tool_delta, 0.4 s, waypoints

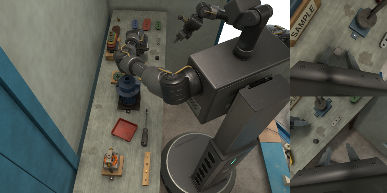R 190 1150 1188, -38 88 27, 60 2 80, 46. L -62 1237 1156, -12 90 42, 96 0 27, 46. Base. Camera 1265, -1 84 55, 100 1 0

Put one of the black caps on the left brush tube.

R500500500 L494500509500500500500 B500500500
